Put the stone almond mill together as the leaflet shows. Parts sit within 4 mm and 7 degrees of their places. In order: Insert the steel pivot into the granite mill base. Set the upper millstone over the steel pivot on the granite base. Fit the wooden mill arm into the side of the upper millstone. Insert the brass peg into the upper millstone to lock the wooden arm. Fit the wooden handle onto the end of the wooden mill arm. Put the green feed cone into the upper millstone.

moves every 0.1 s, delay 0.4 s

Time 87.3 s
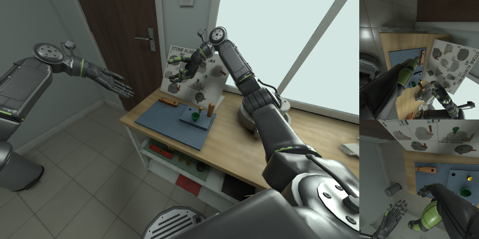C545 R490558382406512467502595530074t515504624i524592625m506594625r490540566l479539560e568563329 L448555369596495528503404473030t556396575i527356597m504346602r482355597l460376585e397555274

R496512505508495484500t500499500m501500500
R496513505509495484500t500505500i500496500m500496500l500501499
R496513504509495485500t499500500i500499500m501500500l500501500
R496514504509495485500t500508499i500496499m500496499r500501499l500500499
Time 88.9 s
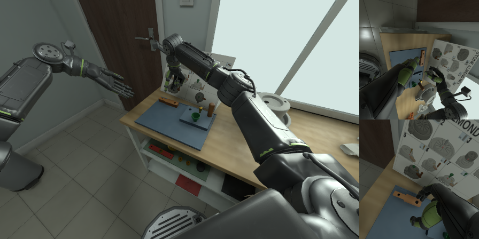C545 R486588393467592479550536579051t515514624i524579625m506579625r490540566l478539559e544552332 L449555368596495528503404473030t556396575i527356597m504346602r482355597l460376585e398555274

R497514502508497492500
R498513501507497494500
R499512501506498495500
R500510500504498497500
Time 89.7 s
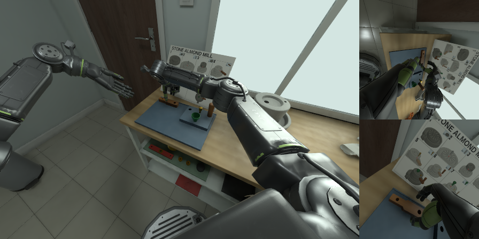C545 R484602397495600503546500589051t515514624i524579625m506579625r490540566l478539559e541557331 L449554368596495528503404473030t556396575i527356597m504346602r482355597l460376585e398555274

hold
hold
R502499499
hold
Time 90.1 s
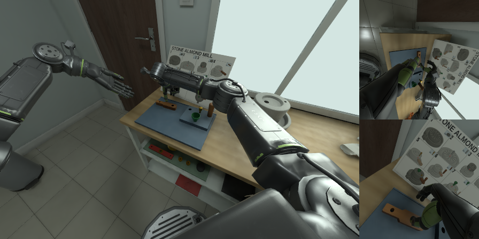C545 R484603397495600503545499589051t515514624i524579625m506579625r490540566l478539559e541558331 L449554368596495528503404473030t556396575i527356597m504346602r482355597l460376585e398555274

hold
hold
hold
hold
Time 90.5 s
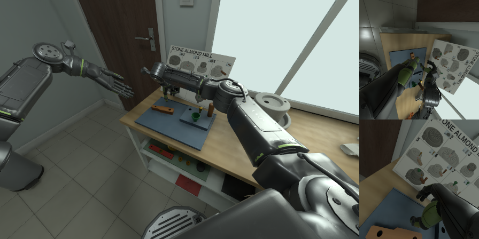C545 R485603397495600503545500589051t515514624i524579625m506579625r490540566l478539559e541558331 L449554369596495528503404473030t556396575i527356597m504346602r482355597l460376585e398555274

hold
R497496488501497499500
R492493477501494499500
R489493470500492500500
R488496468500492500500
R489500470500492500500e508500500
R491501474500493500500
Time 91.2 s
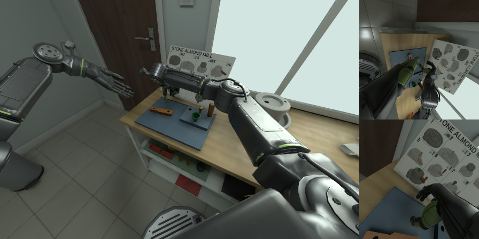C545 R484603394496600504543499590051t515514624i524579625m506579625r490540566l478539559e542558331 L449555368596495528503404473030t556396575i527356597m504346602r482355597l460376585e398555274

R493502481500495500500
R495504486499496500500
R498502492
hold
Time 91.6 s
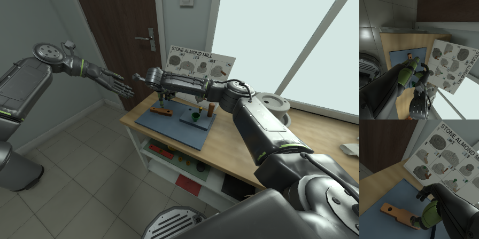C545 R479602381495600504532498595051t515514624i524579625m506579625r490540566l478539559e546558332 L449555369596495528503404473030t556396575i527356597m504346602r482355597l460376585e398555274

hold
hold
hold
hold
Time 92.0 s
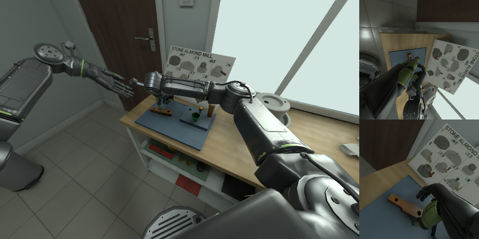C545 R477604376495600503527499596051t515514624i524579625m506579625r490540566l478539559e548559332 L449555369596495528503404473030t556396575i527356597m504346602r482355597l460376585e398555274

R500505500
R499512500
R500517499
R500517499
R501514499
R501510499
R501505500
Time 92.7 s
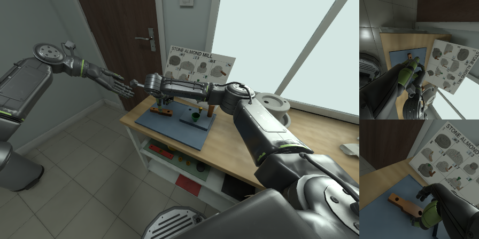C545 R477606377495600503527499596051t515514624i524579625m506579625r490540566l478539559e547560332 L449555369596495528503404473030t556396575i527356597m504346602r482355597l460376585e398555274

hold
R500499499
hold
hold
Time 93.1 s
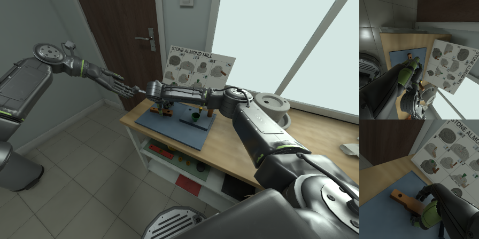C545 R477613376495600502527499596051t515514624i524579625m506579625r490540566l478539559e547564331 L449555369596495528503404473030t556396575i527356597m504346602r482355597l460376585e398555274

hold
Rt500505500i500495500m500495500
hold
Rt500505500i500495500m500495500
Rt500504500i500495500m500495500
Rt500504500i500495500m500495500
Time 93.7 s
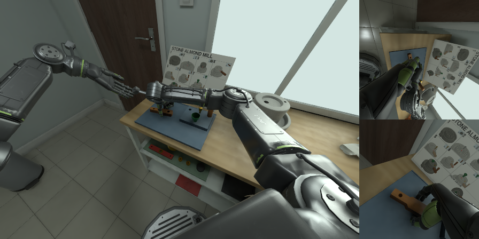C545 R477613377495600503527499596050t515514624i524579625m506579625r490540566l478539559e547564331 L449555369596495528503404473030t556396575i527356597m504346602r482355597l460376585e398555274

Rt500504500i500495500m500495500
Rt500504500i500494500m500495500
Rt500505500i500494500m500495500
Rt500502500i500499500m500499500
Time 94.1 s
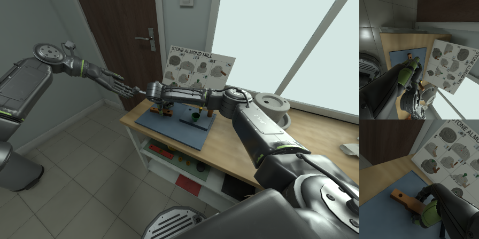C545 R477613377495600503527499596038t515520624i524572626m506572625r490540566l478539559e547564331 L449555369596495528503404473030t556396575i527356597m504346602r482355597l460376585e398555274

Rt501511497i499496498m500497498r500500498l501500499
Rt502521494i499491497m500492497r500500497l501500497
Rt502527491i498487496m499489495
Rt502525493m499488496r500500497l501500497
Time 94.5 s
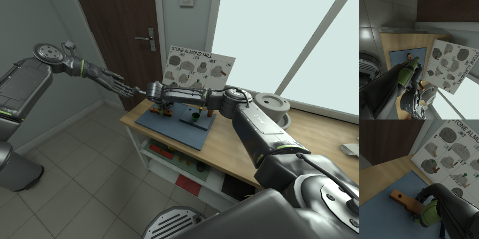C545 R477613377495600503527499596031t515522625i524568626m506568625r490540566l478539559e547564331 L449555369596495528503404473030t556396575i527356597m504346602r482355597l460376585e398555274

Ri498486496m499487495r500500497
Rl501501498
Rm500488496r500500497l500500498
hold
R502495499t502525492r500501497l500500498
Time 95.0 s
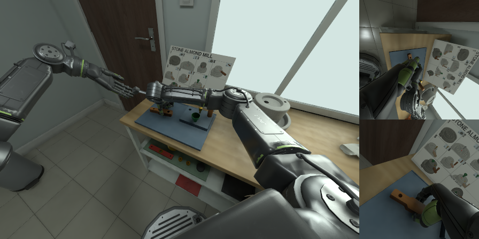C545 R477613377495600503527499596029t515525624i523568625m506568625r490540563l479539556e547564331 L449555369596495528503404473030t556396575i527356597m504346602r482355597l460376585e398555274

R503488499
R510483498e510491501
R520480497r499501498l500501499e520488501
R531479496e531490499
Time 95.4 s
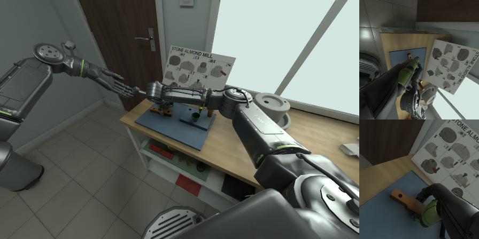C545 R477613377495600503527499596028t515524624i523568625m506568625r490540559l479539554e547564331 L449555369596495528503404473030t556396575i527356597m504346602r482355597l460376585e398555274

R540477496e538490497
R545477496500499500500r500501499l500501499e543491494
R548478495e544492491
R548478494500499500500e544491488
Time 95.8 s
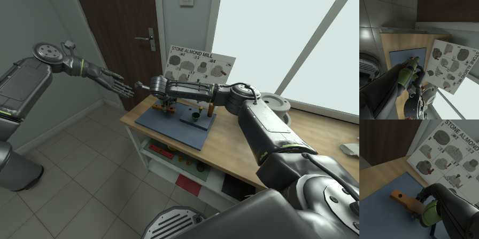C545 R483606376495600503527499596028t515524624i523568625m506568625r490541557l479540552e552560332 L449554369596495528503404473030t556396575i527356597m504346602r482355597l460376585e398555274

R548480494499499500500e545493484
R549479495499498500500e543493482
R549480495e542492478
R549482494500499500500
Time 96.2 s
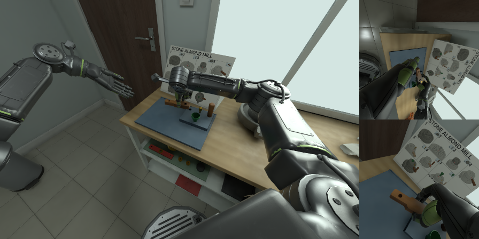C545 R503597374495600503526498596028t515524624i523568625m506568625r490542556l478542551e570556329 L448554369596495528503404473030t556396575i527356597m504346602r482355597l460376585e397555274

R549481494
R550482494500499500500
R551483494
R550483494500499499500
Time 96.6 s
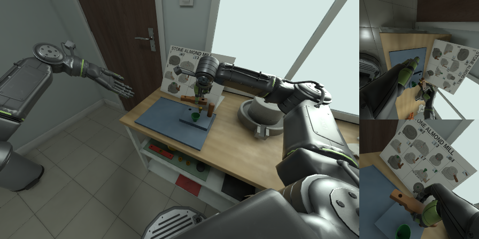C545 R524589372494600502524499597028t515524624i523568625m506568625r490542556l478542551e590553321 L448555369596495528503404473030t556396575i527356597m504346602r482355597l460376585e397555274

R550484494
R550485494500499500500
R550485494500499500500
R551486494500499500500
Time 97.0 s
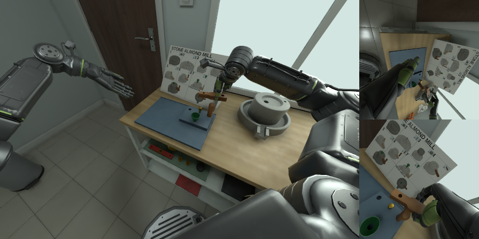C545 R546581371494600503523499597028t515525624i523568625m506568625r490542556l478542551e606552309 L448554369596495528503404473030t556396575i527356597m504346602r482355597l460376585e397555274

R551487494500499500500
R551488494
R551489494500499499500
R551491494
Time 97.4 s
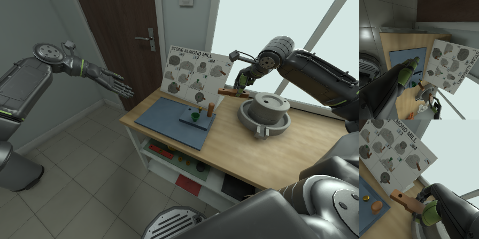C545 R568575369494600502521499598028t515525624i523568625m506568625r490542556l478542551e617552294 L448554369596495528503404473030t556396575i527356597m504346602r482355597l460376585e397555274

R552492494500499500500
R552493493500499500500e506504483
R551494493500499500500e505504486
R551496494500499500500e504503489
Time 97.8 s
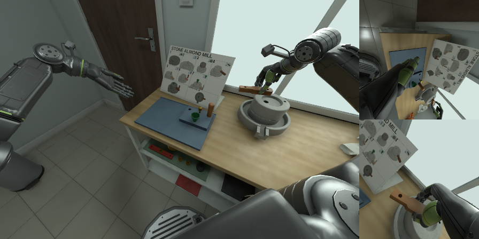C545 R588571367494600502520499598028t515525624i523568625m506568625r490542556l478542551e623552282 L448554369596495528503404473030t556396575i527356597m504346602r482355597l460376585e397555274

R552499494500499499500e502502491
R552503493500499499500
R551506493500499500500
R549511494500499500500
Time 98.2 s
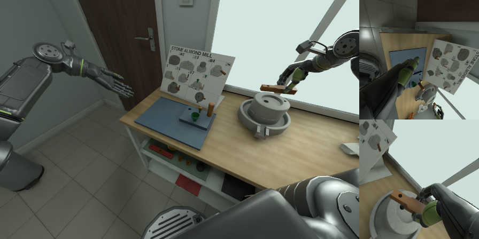C545 R614568365494600502518499598028t515525624i523568625m506568625r490542556l478542551e626553273 L448554369596495528503404474030t556396575i527356597m504346602r482355597l460376585e397555275

R546518494500499499500
R539523495
R530527496501499499500
R521528497
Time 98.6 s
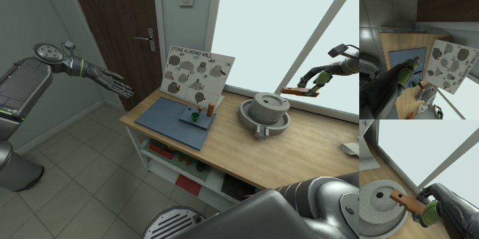C545 R636571363493600502516500599028t515525624i523568625m506568625r490542556l478542551e627554270 L448554369596495528503404474030t556396575i527356597m504346602r482355597l460376585e397555275

R513527497
R506523498
R502518499
R500511499500500500500
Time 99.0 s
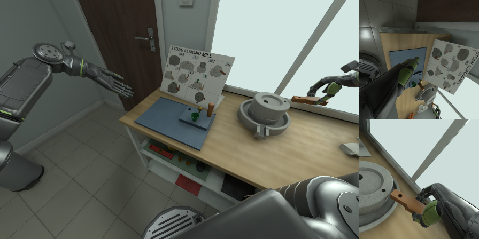C545 R652582362494600502515499599028t515525624i523568625m506568625r490542556l478542551e627554269 L448554369596495528503404473030t556396575i527356597m504346602r482355597l460376585e397555275

R500504499
hold
R499498499
hold
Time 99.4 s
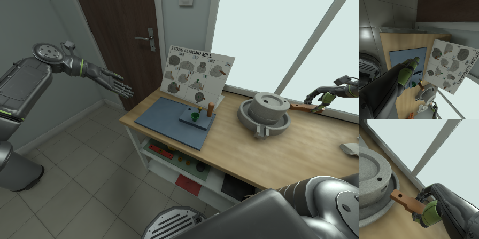C545 R655592361494600502515499599028t515525624i523568625m506568625r490542556l478542551e627554268 L448554369596495528503404473030t556396575i527356597m504346602r482355597l460376585e397555275

hold
hold
R498498499
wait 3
R499498499
hold
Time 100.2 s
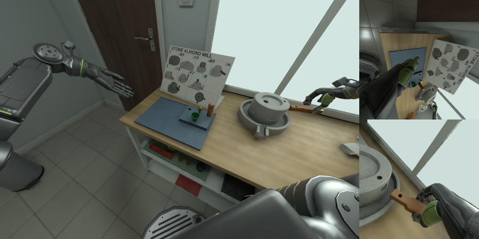C545 R655593361494600502515499599028t515525624i523568625m506568625r490542556l478542551e627554268 L448554369596495528503404473030t556396575i527356597m504346602r482355597l460376585e397555275

hold
R498498499
R496497499500499500500
R495497500501499500500
R494497500
R494497500501499501500
R494497500
R494497500
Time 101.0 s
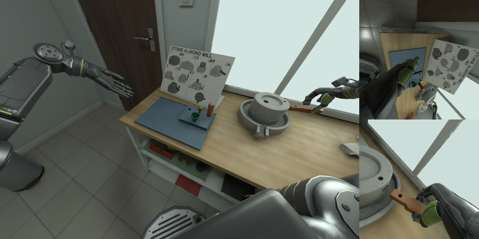C545 R654593361494600502514499599028t515525624i523568625m506568625r490542556l478542551e627554267 L448554369596495528503404473030t556396575i527356597m504346602r482355597l460376585e397555275

R495497500e499503501
R495498500e499504499
R494498500501499500500
R494498500
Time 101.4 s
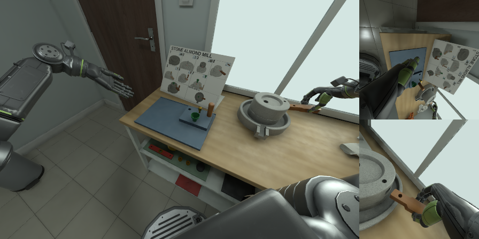C545 R652592362493600503513498599028t515525624i523568625m506568625r490542556l478542551e627554267 L448554369596495528503404473030t556396575i527356597m504346602r482355597l460376585e397555275

R494498500500500500500
R494499500
R494499500
R494498499
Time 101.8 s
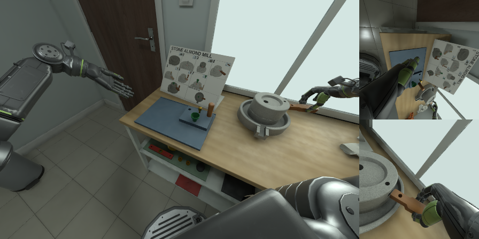C545 R650592362493600503513498599028t515525624i523568625m506568625r490542556l478542551e627555266 L448554369596495528503404473030t556396575i527356597m504346602r482355597l460376585e397555275

R494498499
R494498500
R494498500
R494498500
